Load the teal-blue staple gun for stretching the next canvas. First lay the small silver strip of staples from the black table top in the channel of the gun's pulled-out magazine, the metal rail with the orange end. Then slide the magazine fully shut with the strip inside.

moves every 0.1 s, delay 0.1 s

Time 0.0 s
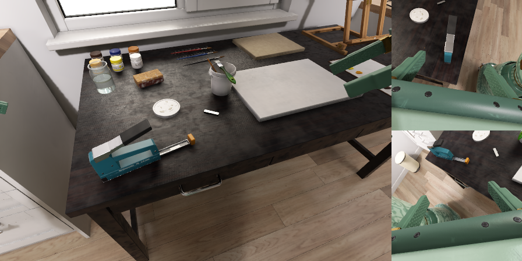C546 R557542318426566514537523590110e629559273 L426553300569564534541504409110e370556222

hold
R500502500 L500503500
R500510501e500508501 L500510501e497506500
R499519501499500500500e500518503 L499519501499500500500e495514501
R499526502e498527504 L499526501e494521501
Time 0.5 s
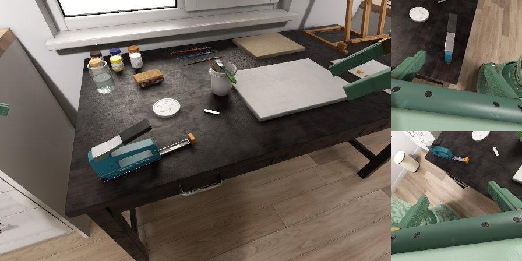C546 R558543317426566514537523590110e629560271 L426554299569564534541503409110e370555220

R500527501e497530503 L500528501e494522498
R500524499e497528503 L501524499e495521499
R500520499e498524504 L501520499e495520501
R500520499e498525504 L500520499e495520501
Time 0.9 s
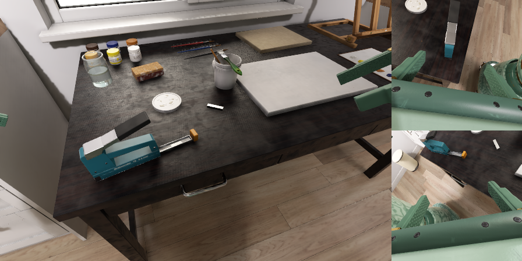C546 R559544312426566514538524590110e630562267 L428555293569564534541503409110e370554214

R501518498e498524505 L501517498e495520501
R501511497501500500500e498519506 L501509498501500500500e495516503
R501502497 L501501497
hold
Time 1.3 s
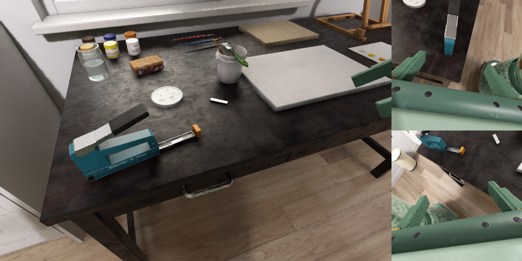C546 R561541306426566514538523590110e631561264 L430552288569564534542504409110e369552210

hold
R500501499
hold
R499501500498501501460
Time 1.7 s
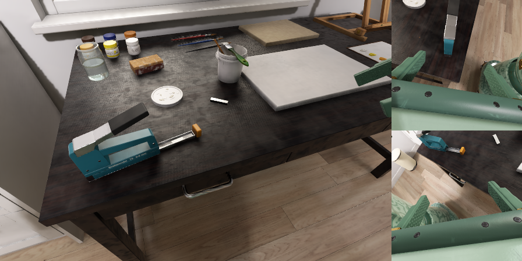C546 R561541306426566514538523590110e631561264 L430552288569564534542504409110e369553210

R497502502494504502460
R493505506488508504460 L500500500
R488508511480514507461
R484510514474518509500
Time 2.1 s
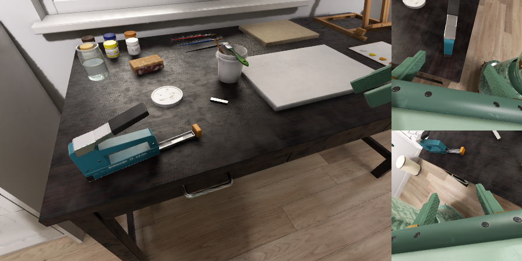C546 R558543309424564512546540579040e630562265 L430552288569564534541504409110e369553211

R482511515470520510500
R481511515468521509500
R481512515467520509500
R481512516466520509500
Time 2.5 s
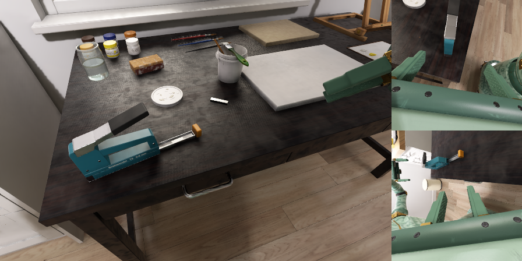C546 R550548315419558506556574537039e629562268 L430552288569564534541504409110e369553211

R481512516466519509500
R481511516466519508500
R481511516466518507500
R481511516466517505500
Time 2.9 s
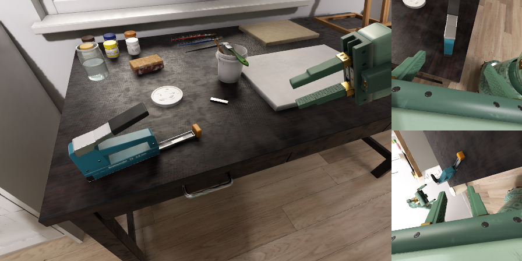C546 R541554323413550501548584474039e629560271 L430552288569564534541504409110e369553211

R481511517467516501500e497482517
R484511518471516495500e492485523
R487510517478513489500e484497529
R489508516483511485500e476505535
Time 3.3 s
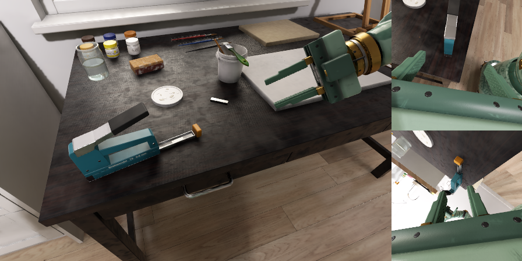C546 R535558329417556498545565439039e625555280 L430552288569564534541504409110e369553211

R489507517484511480500e470503540
R488509519484513475500
R486509521483516471500
R486508523485518469500
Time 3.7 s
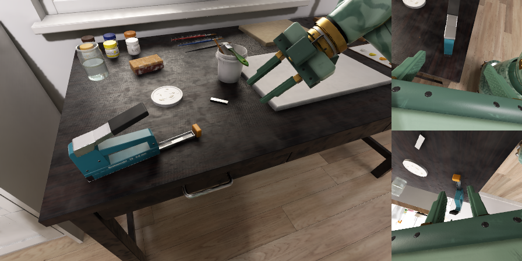C546 R530562337440580495548531418039e610553298 L430552288569564534542504409110e369553211

R487508523487520469500
R487507523489521469500
R487507522491521469500
R487506522494521468500e446456521
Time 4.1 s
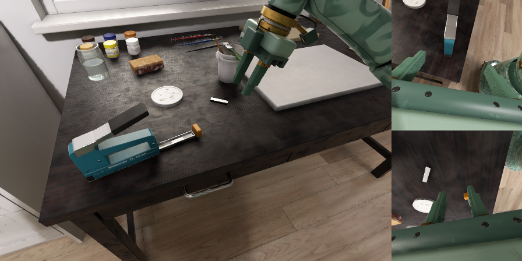C546 R524566347480597491527497404039e590539313 L430552288569564534541504409110e369553211

R488506523496522468500e441451515
R488506523499523468500e433455509
R488508523501523470500e426468503
R487513522503522474500e425485497
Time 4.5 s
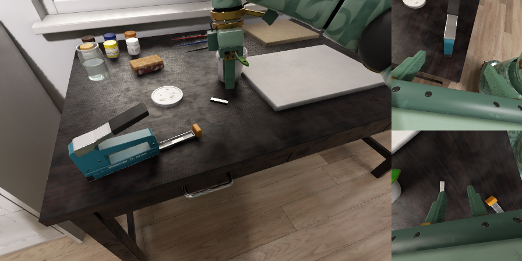C546 R519569357522597487491489401039e562522317 L430552288569564534541504409110e370553211

R488516518505520480500
R491516512505515487500
R494513507503509493500
hold
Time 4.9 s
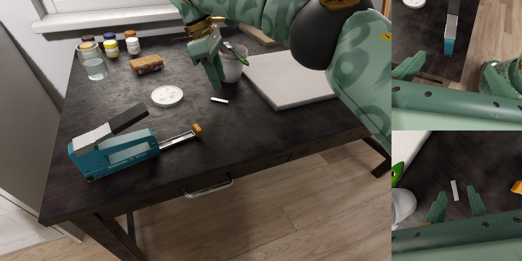C546 R516574363540591485466499406039e540524315 L430552288569564534541504409110e369553211

hold
hold
hold
hold
R502507500
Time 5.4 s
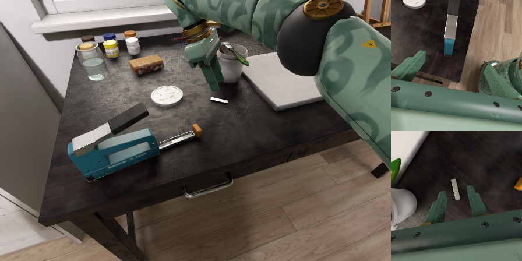C546 R515575363540591485466500406039e539524314 L430552288569564534541504409110e369553211

R506514500
R509522500501499500500
R510526500
R508524499
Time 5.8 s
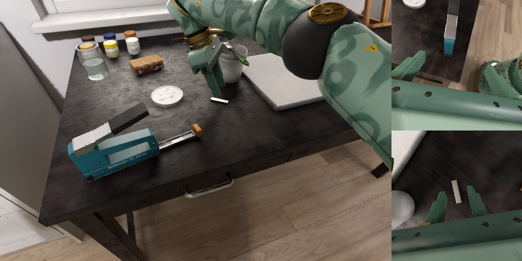C546 R518582363540591486467500406039e545529316 L430552288569564534541504409110e369553211

R504517499
R501511500
R501508500
hold
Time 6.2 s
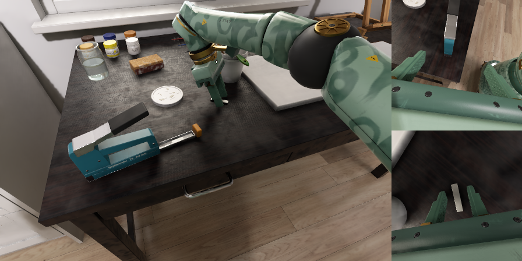C546 R519589363540591486467500406039e546532317 L430552288569564534541504409110e369553211

hold
hold
hold
R500499500
R500496500
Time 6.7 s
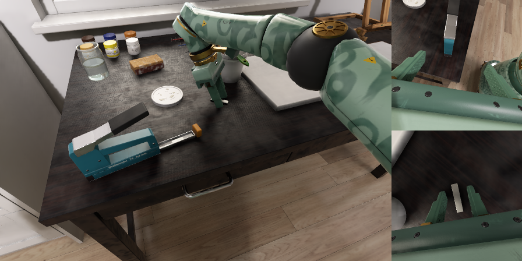C546 R519589363540591486467500406039e546532317 L430552288569564534541504409110e369553211

hold
hold
hold
R500499500500500500462
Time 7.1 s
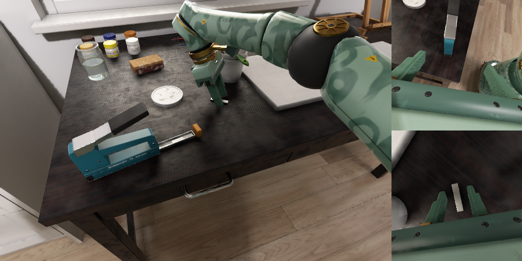C546 R519588363540591486467500406039e546531317 L430552288569564534541504409110e369553211

hold
hold
hold
R499495500
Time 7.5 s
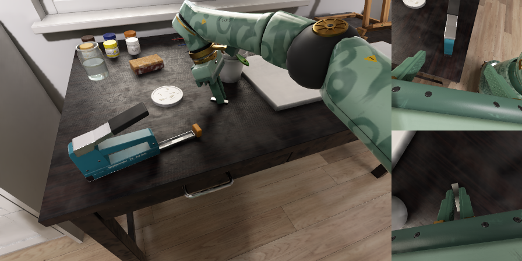C546 R519588363540591486467500406011e546531317 L430552288569564534541504409110e369553211

R495487501
R492480501
R490478501
R493483502
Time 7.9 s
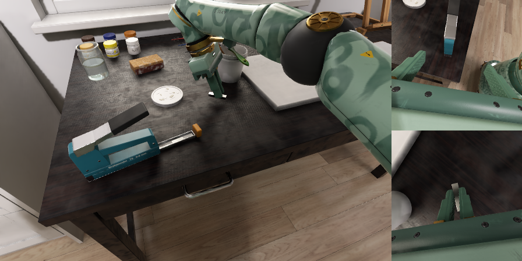C546 R516581364540591486467500406011e541528315 L430552288569564534541504409110e369553211

R497492501
R500497500
hold
hold
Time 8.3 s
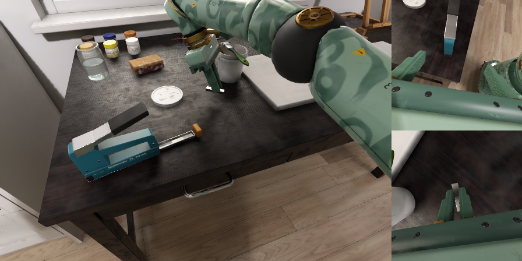C546 R516579364540591486467500406011e538527315 L430552288569564534541504409110e369553211

hold
R498500498500495503500
R496499496500489507500
R493497494500481511500
R489496491501475514500
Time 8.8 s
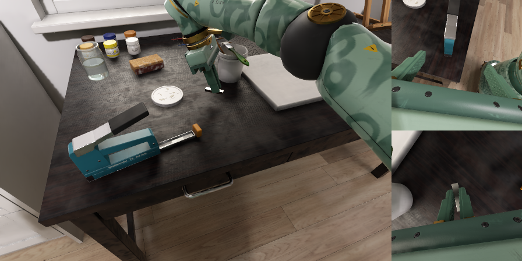C546 R514579363535593491478498403011e547525316 L430552288569564534541504409110e369553211

R486495489502470516500
R485495489504467516500
R485495489505466514500
R485495489506465512500
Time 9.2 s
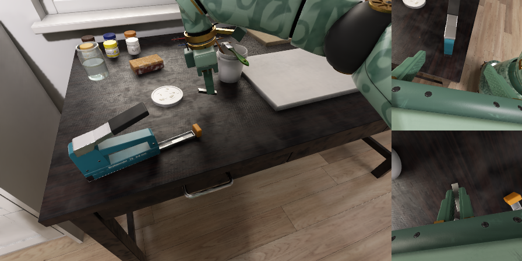C546 R508577359515599506522503403011e563526318 L430552288569564534541504409110e369553211

R488495490506465509500
R491496490505465506500
R493498491503464502500
R494499491503462499500
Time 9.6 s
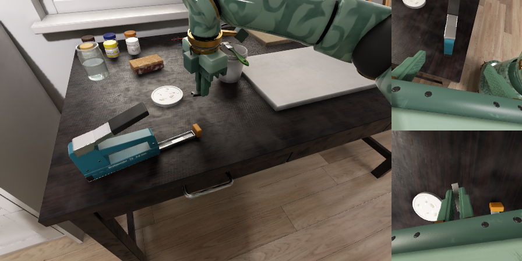C546 R503576355497599516567514427011e572528317 L430552288569564534541504409110e369553211

R495499491502463497500
R496499492502462497500
R496500492503462497500
R496500492504462497500
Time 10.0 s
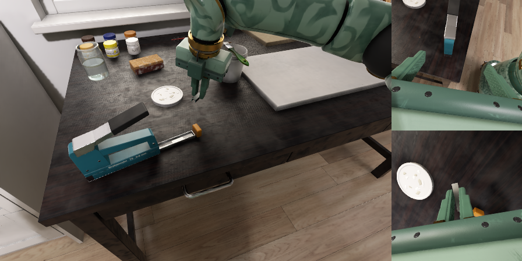C546 R501576351490598516597513481011e574527316 L430552288569564534541504409110e369553211

R496499492504462497500
R496498492504462497500
R496499492505463497500
R496500491505462497500
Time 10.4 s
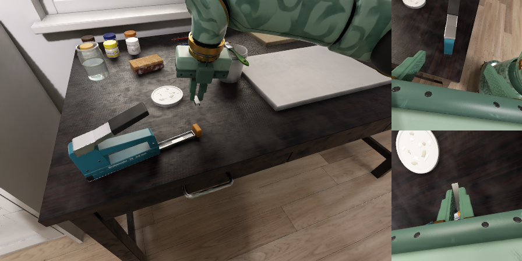C546 R499576348486598515595509529011e576526316 L430552288569564534541504409110e369553211

R496499491506463498500
R496499492506463498500
R496499492506463498500
R496499491507462498500
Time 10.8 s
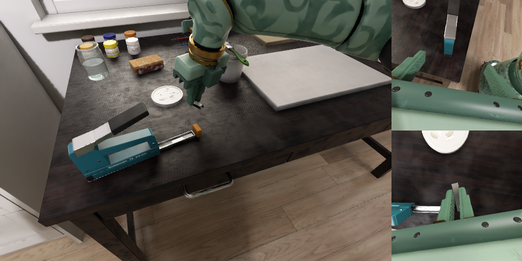C546 R497576345480597514561501579011e578525315 L430552288569564534541504409110e369553211

R496499488505462499500
R495499485503463500500
R493499480499464502500
R492498476497465505500
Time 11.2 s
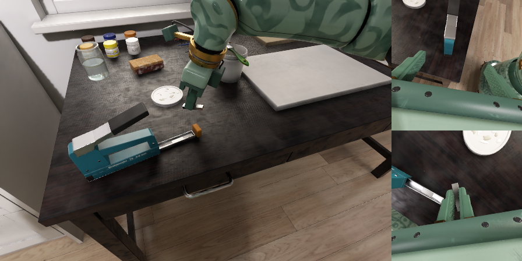C546 R495576340475596508517496598011e579525315 L430552288569564534541504409110e369553211

R491497475496465507500
R492498475496466508500
R493503478496471508500
R495507482497477508500
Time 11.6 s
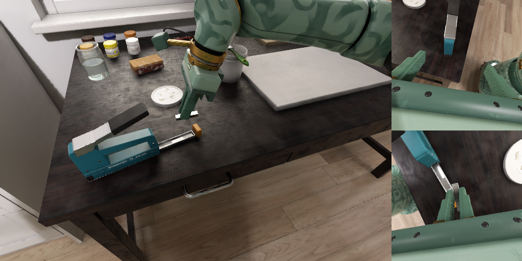C546 R492575329466593488468501595011e580529315 L430552288569564534541504409110e369553211

R497509489499486505500
R499509495500494503500
hold
R500501499
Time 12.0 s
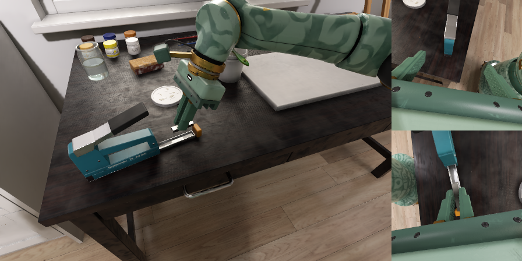C546 R491579325462590480452500588011e581532315 L430552288569564534541504409110e369553211

R500499499500500499500
hold
hold
R498502498
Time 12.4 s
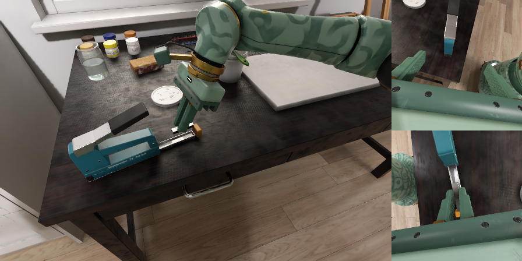C546 R491579325463591480452500588011e581532316 L430552288569564534541504409110e369553211

R495505496
R495509496
R496510497
R498509498
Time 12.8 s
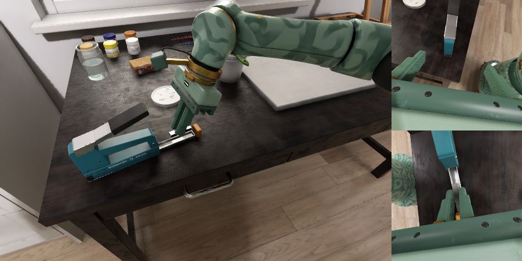C546 R489582324463591480452500588011e579534316 L430552288569564534541504409110e369553211

R500507499
hold
hold
hold
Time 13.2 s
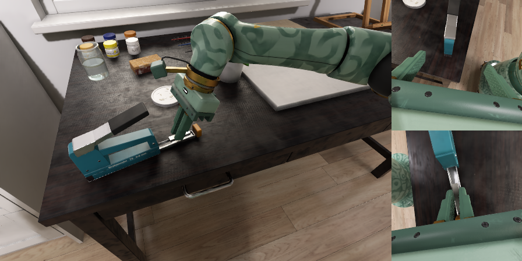C546 R489584324463591480452500588011e579535316 L430552288569564534541504409110e369553211

hold
hold
R500499499
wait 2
R500499499500499500500
hold
R501501500
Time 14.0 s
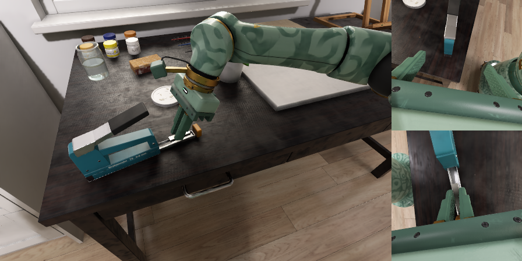C546 R489584324463591479452500588011e579535316 L430552288569564534541504409110e369553211

R501504500
R500505499
R500504499
hold
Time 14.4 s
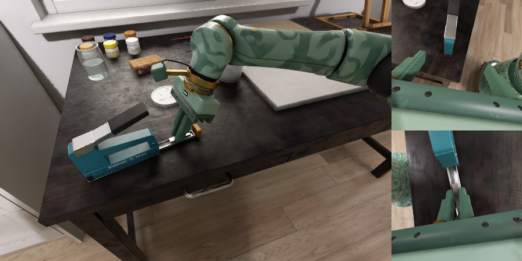C546 R489586324463591479452500588011e579536316 L430552288569564534541504409110e369553211

R501501500
hold
hold
R500501499500500500510
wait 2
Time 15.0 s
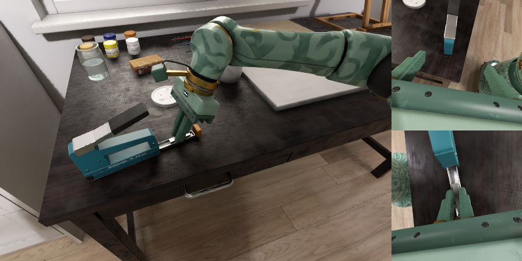C546 R489586324463590479452500588021e579536316 L430552288569564534541504409110e369553211

hold
R501497500
R501490499
R505484502502500501500
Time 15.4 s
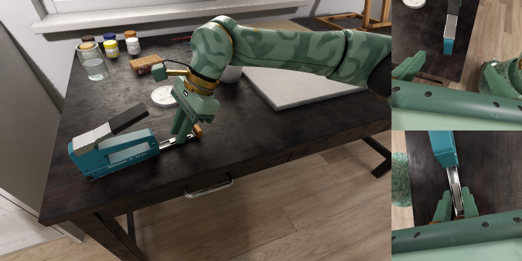C546 R489584324463591479452501588021e579535316 L430552288569564534541504409110e369553210

R514482507506500503500
R525486514509500505500
R534492519512500507500
R535497519513500507500
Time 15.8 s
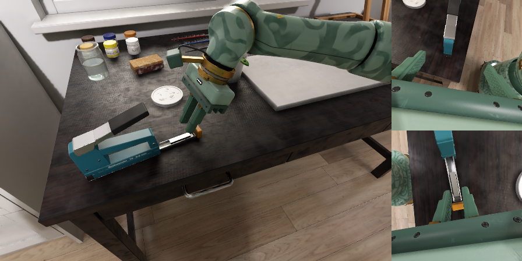C546 R498579329457590490452486587021e591534312 L430552288569564534541504409110e369553211

R529499515511500506500
R518499510507500503500
hold
hold
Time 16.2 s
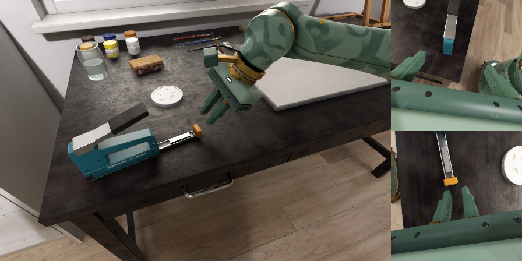C546 R506579334452588500453474585021e600535307 L430552288569564534541504409110e369553211

hold
R501505499500500500487
R501511499
R500517497500501500500
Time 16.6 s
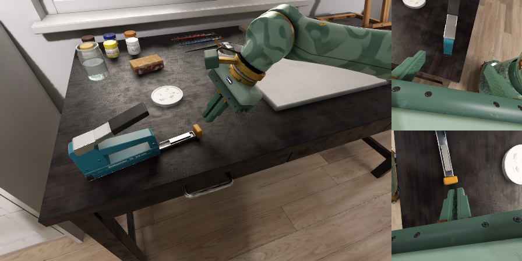C546 R506581334452588500453474585005e600536307 L430552288569564534541504409110e369553211

R498519496
R492514493500501501500
R486507491500500502500
R479501488499499503500
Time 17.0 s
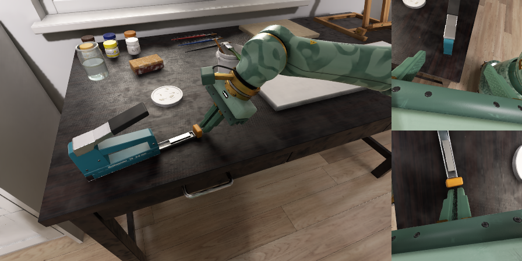C546 R503587331451587500455474585005e599539308 L430552288569564534541504409110e369553211

R474499486498498505500
R472499485497498506500
R472499484496498507500
R473499485496498507500
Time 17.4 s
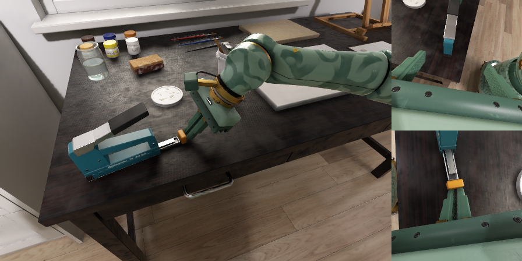C546 R492587325444583495454474585005e593542311 L430552288569564534541504409110e369553211

R476498487497498506500e487504505
R481499489
R486499492500500502500
R491500494500500501500
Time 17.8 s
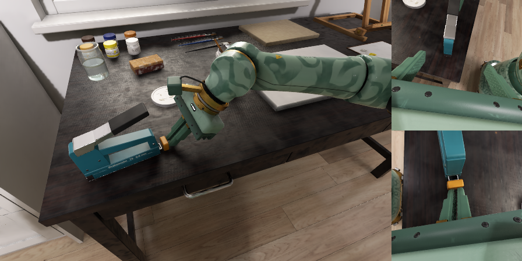C546 R484587321440579492454474585005e588544313 L430552288569564534541504409110e369553211

R495499497
R498499498
R499499499
hold
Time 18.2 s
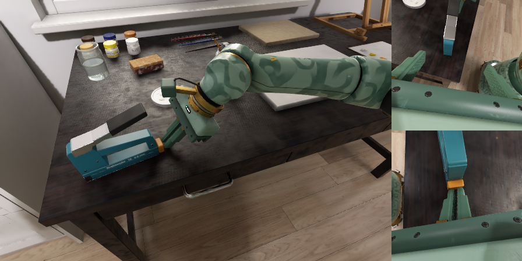C546 R482587320440579492454474585005e587544313 L430552288569564534541504409110e369553211

hold
R504496501
R509491504
R514481507
R517471508500500500540
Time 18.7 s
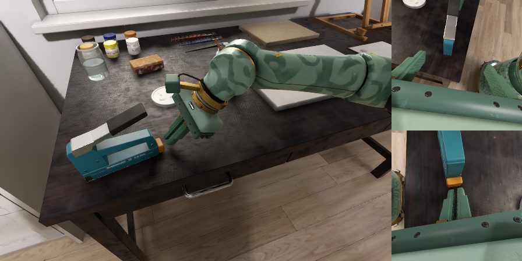C546 R485583322439579492454474585005e590542312 L430552288569564534541504409110e369553211

R516461508500500500540
R513456506499500500540
R508464503499499500540
R505476502500499500540
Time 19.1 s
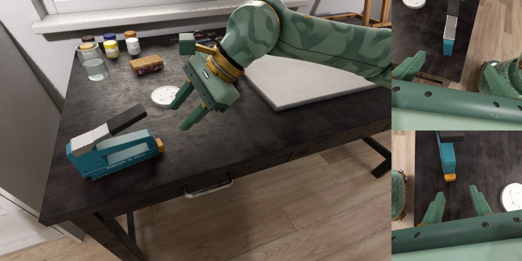C546 R491567325440579491454474585076e593535311 L430552288569564534541504409110e369553211

R502488501500500500534
R501495500
hold
hold
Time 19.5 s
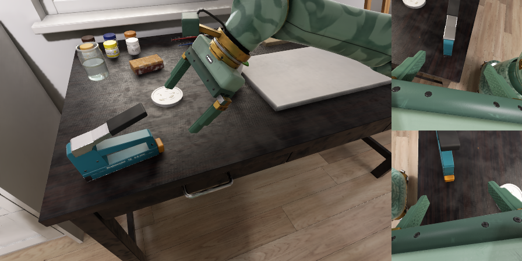C546 R491564325440579491454474585110e593534311 L430552288569564534541504409110e369553211

hold
hold
hold
hold
